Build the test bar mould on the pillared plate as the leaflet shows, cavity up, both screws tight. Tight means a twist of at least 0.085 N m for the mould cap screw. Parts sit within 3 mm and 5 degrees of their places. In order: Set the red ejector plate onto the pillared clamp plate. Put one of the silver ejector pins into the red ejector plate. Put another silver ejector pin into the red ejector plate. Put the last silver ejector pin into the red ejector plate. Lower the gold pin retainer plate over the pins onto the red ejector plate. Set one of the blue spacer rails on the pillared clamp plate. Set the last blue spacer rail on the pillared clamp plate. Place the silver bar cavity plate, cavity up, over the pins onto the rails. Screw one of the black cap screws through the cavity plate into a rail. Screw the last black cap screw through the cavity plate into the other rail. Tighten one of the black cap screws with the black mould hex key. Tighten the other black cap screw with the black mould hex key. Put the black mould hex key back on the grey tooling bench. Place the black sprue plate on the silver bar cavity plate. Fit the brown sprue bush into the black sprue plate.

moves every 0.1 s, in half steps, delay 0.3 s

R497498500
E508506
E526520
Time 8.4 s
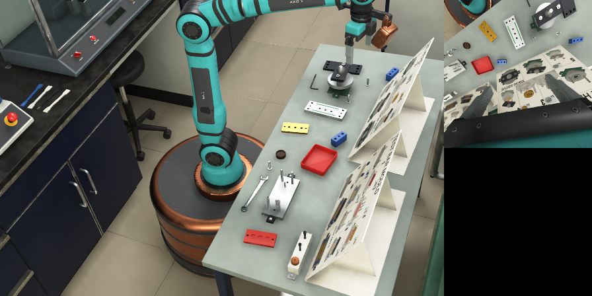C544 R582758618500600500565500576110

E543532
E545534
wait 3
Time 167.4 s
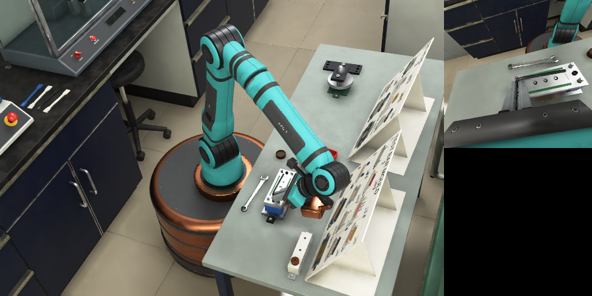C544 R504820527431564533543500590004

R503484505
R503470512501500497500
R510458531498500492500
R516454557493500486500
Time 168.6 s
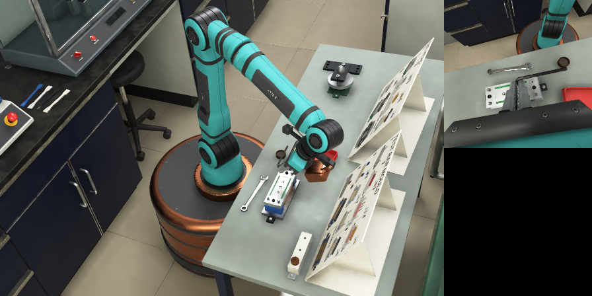C544 R512811554448582523542501591004

R547508648483498457500
R548510645483498457500
R547510645483498457500
R548512645484498459500
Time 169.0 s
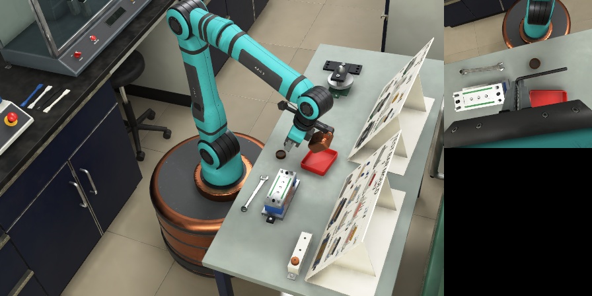C544 R520812578468594514541501591004

R549512647484498459500
R547514645484498459500
R544514638487498460500
R540514631488498462500
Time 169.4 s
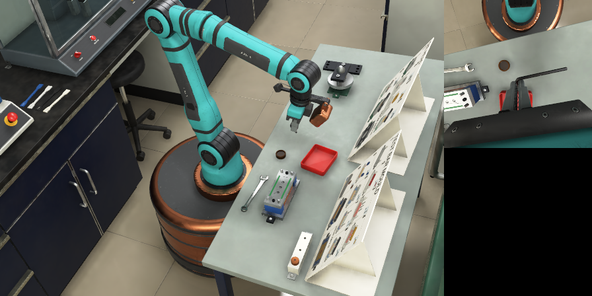C544 R528814602490599503540501592004

R539514623489498463500
R538514616488498466500
R538514612489498468500
R536516608490498470500
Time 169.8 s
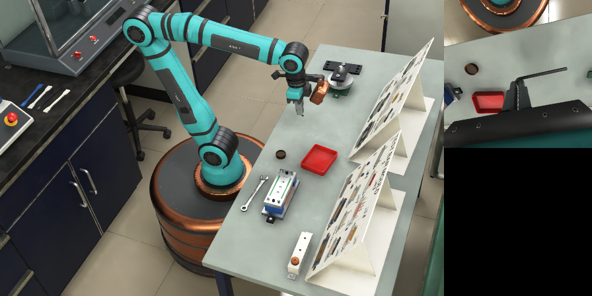C544 R535817624511599494539501592004

R536516607491498469500
R535518605491498469500
R535520607490498470500
R535522607490498471500
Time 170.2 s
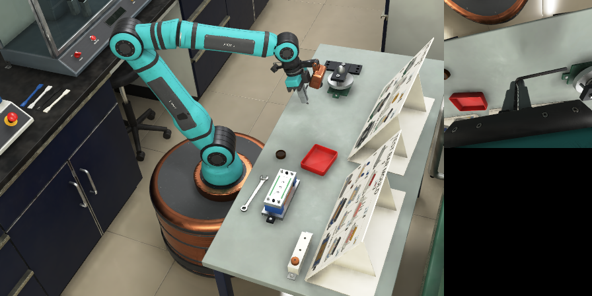C544 R541819642528595487538501592004

R536526609490498471500
R536530610490498470500
R536538609490496470500
R531544598491496473500
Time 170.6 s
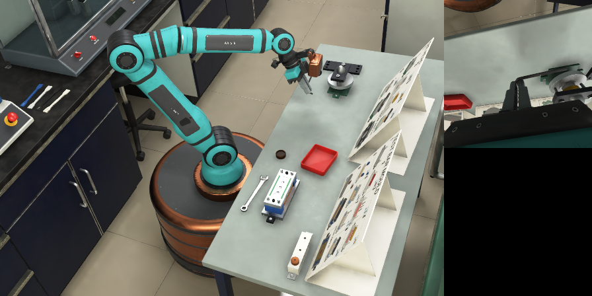C544 R547823659544588482538501593004

R524548576494498479500
R515542550
R508532525
R502518510
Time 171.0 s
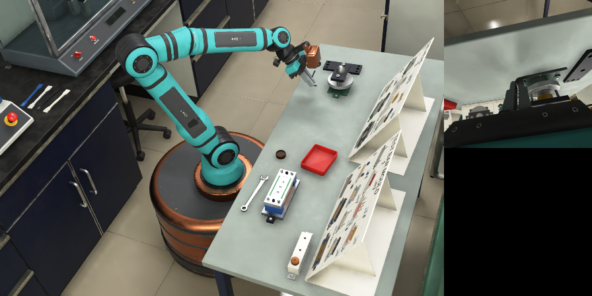C544 R552829675557579477537500593004

hold
hold
hold
hold
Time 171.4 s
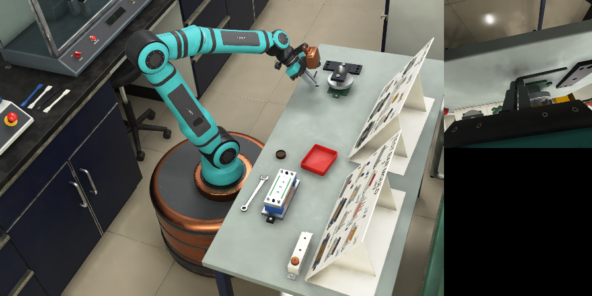C544 R554834680560576477537500593004

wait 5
R497506499501498502500
R496510495502496506500
R496514495
R497512497
R497510499
R498508501
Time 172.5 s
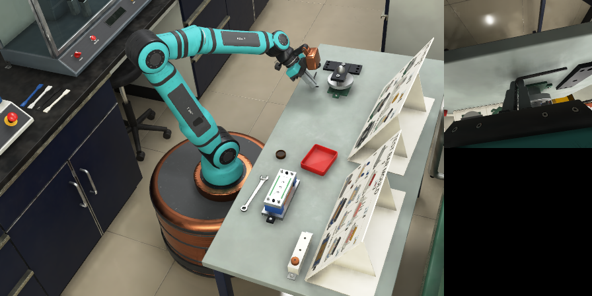C544 R554835679559577478535500594004

hold
hold
hold
R498500501501500502510
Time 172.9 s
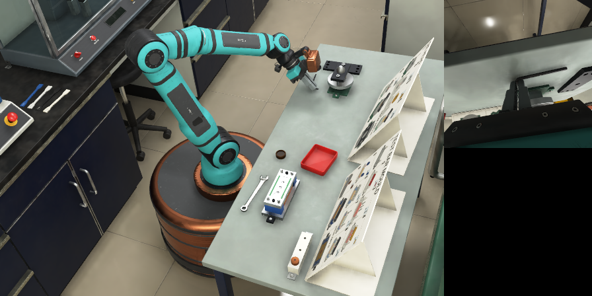C544 R554837679559578479535499594004

hold
hold
R498500501500500500500
hold
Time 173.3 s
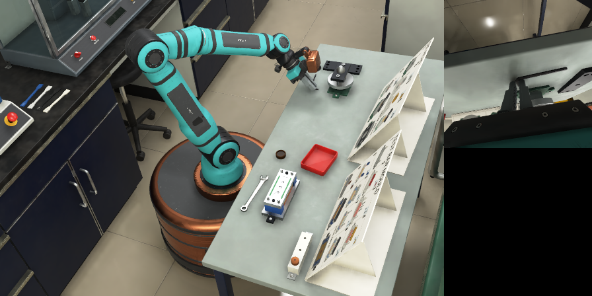C544 R554837679558578479535499594014

hold
R498486501
R501468502
R514438514501500502500
R532414529501502504540
R560404552502502506540
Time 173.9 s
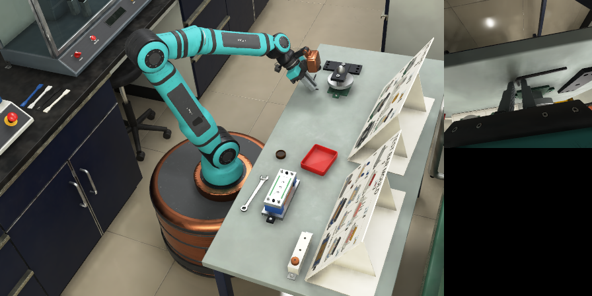C544 R553836679558578479535499594014

R583408574504504509540
R603428591504504511534
R613450600505506513500
R614482599504506511500
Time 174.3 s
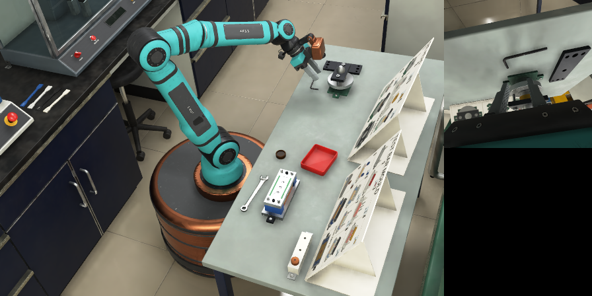C544 R561822685556580479536499593056

R603510590504504511500
R581538570503504507500
R553556547502502506500
R526554526
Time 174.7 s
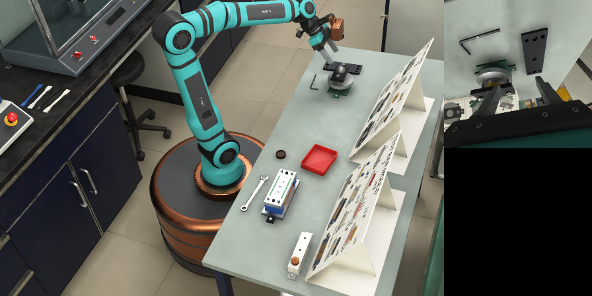C544 R580817701549585480539500592071

R509542511
hold
hold
R497502499
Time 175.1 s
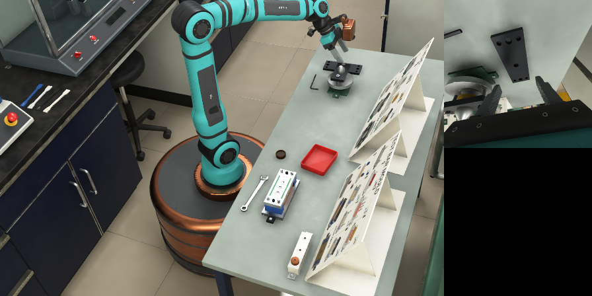C544 R587825708546586480540500592071

hold
hold
hold
hold
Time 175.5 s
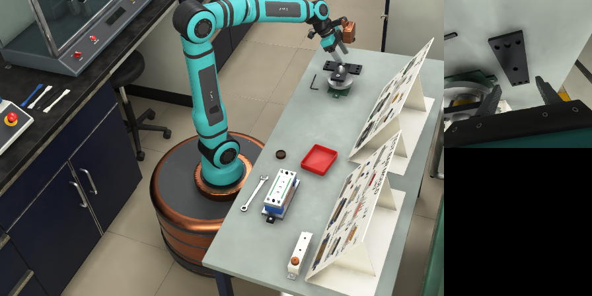C544 R587827708547586480540500592071

hold
hold
R497496499
R497496497
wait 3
R498506501
R497516503
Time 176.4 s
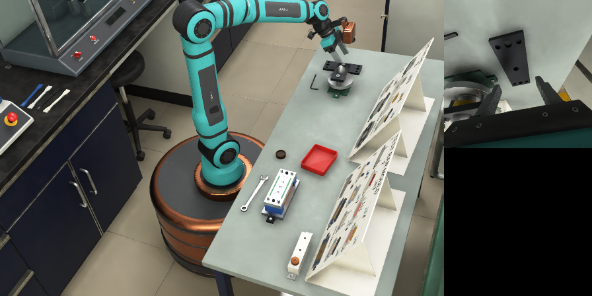C544 R587827707547586480540500592071

R497528503
R499536503
R498540501
R498538501
R497530499
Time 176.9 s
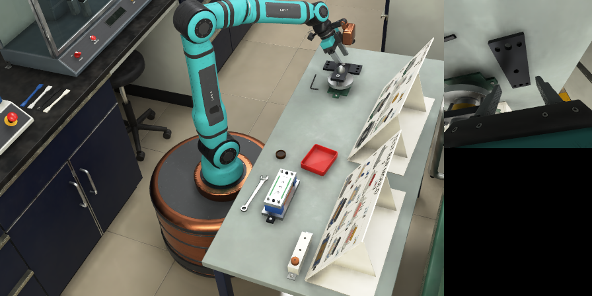C544 R587830708547586480540500592071

R498518501500500500500
hold
hold
hold
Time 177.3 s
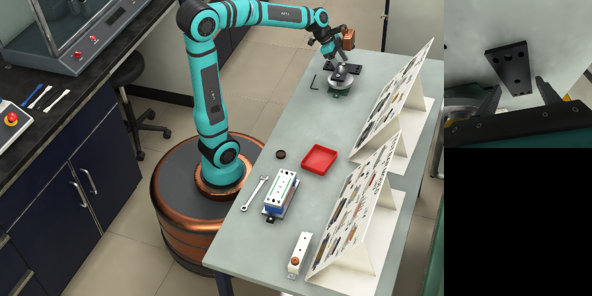C544 R587836708547586480540500592071

R497498499500500500470
hold
hold
hold
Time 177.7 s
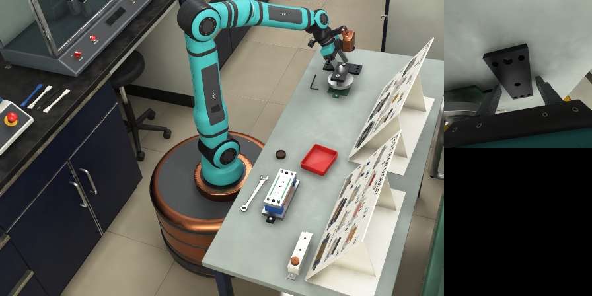C544 R587837708546586480540500592071

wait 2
R497482499
R497464499
R494426492500502500500
R488394481499506498500
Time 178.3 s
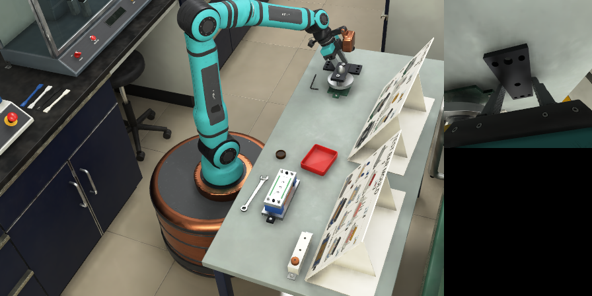C544 R587837708546586480540500592056

R476368456499512498500
R465364430499518498500
R453374403500526500500
R445390386500530500500
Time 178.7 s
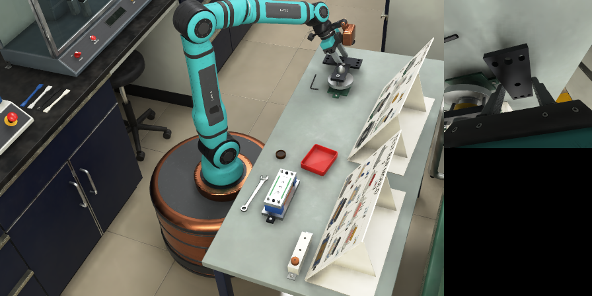C544 R586824705546586478542500591056

R439412371500536500500
R436426363499538498500
R433442357499538498500
R430452355499540498500
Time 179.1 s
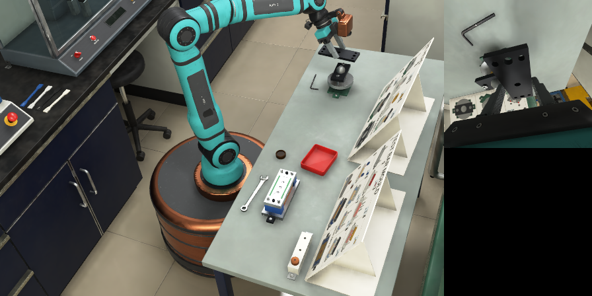C544 R578805688542587472556500583056

R430462352497540500500
R429470352497540500500
R429476351497540500500
R429480351498542499500
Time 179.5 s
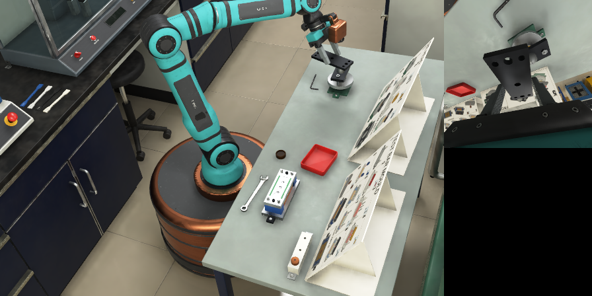C544 R567797664535587464573499569056

R427486352498542499500
R427490353498542499500
R426496353497542501500
R428498351497542501500
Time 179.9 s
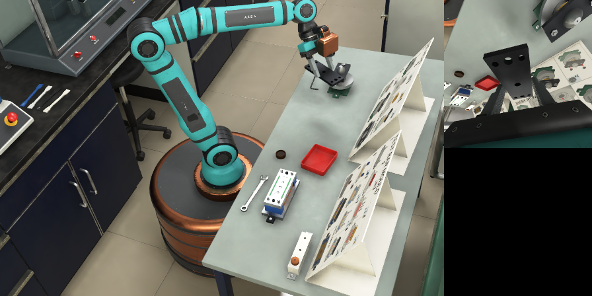C544 R556795640526586457586499550056

R427504352497540501500
R428506354498540499500
R427508354498540499500
R429510355498542500500
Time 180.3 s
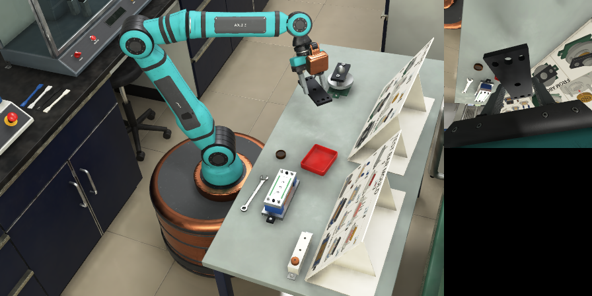C544 R545795615515587452596500529056

R430516355498542502500
R428520356498542502500
R427524357498540502500
R429526357498540500500
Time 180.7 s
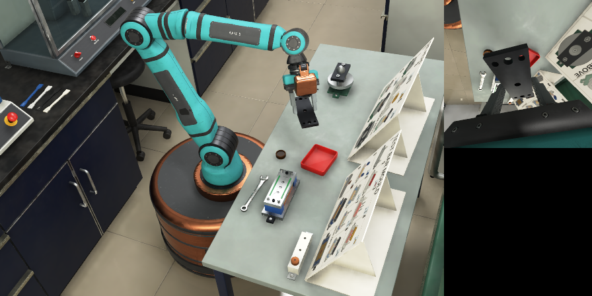C544 R533797591504587450600499507056

R429532357498540500500
R431536360498540500500
R432544365498538500500
R436548375498536500500
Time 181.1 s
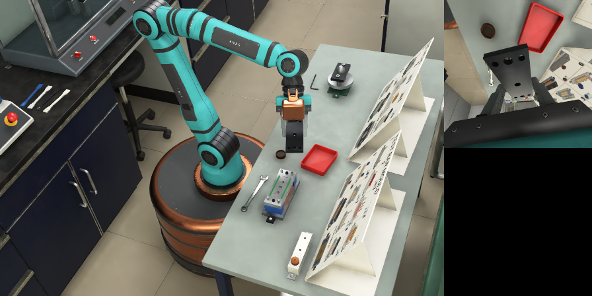C544 R522802568492587451599500484056

R446552395498530501500
R458554419498524501500
R474546450
R485536476498508501500
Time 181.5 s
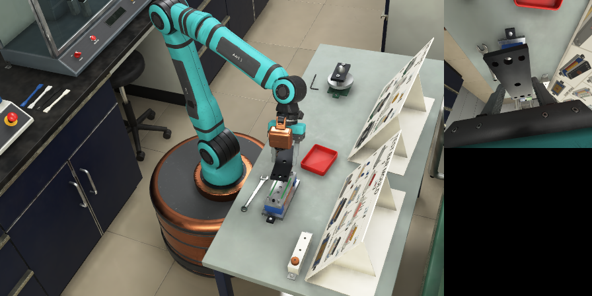C544 R511810547483587453593499464056

R494522492
hold
hold
hold
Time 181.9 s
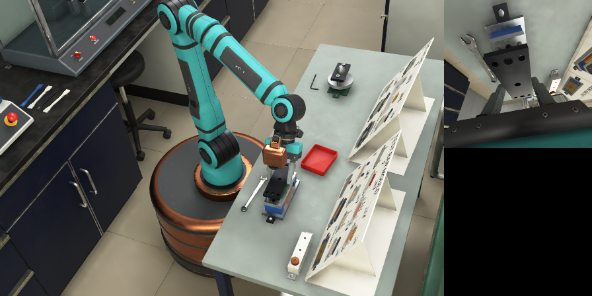C544 R508817540479586454591500458056

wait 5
R502494504
hold
hold
hold
hold
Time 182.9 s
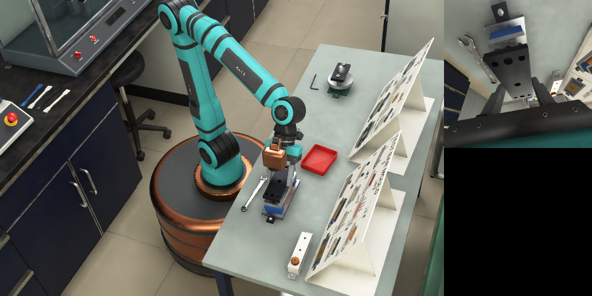C544 R508818540479586454591500458056

R501498502
R501502502499500503500
R501506502
R499508503
R499508503
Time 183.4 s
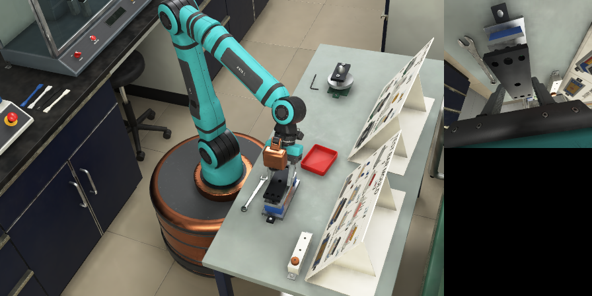C544 R509818540479586454591500458056

R499508503
R499508503
R499508503
R499506503
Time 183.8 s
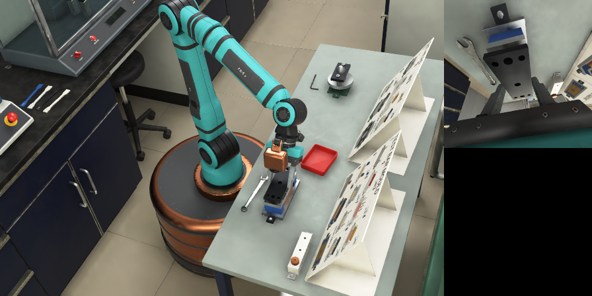C544 R509821540478586454591501458056

R499504503
hold
hold
hold
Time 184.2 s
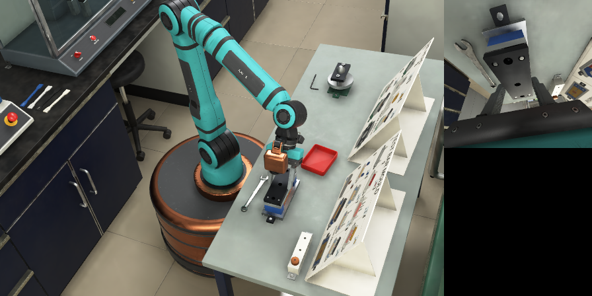C544 R509823540478586454591501458056

R500500500500500500510
R500500500500500500509
hold
hold
hold
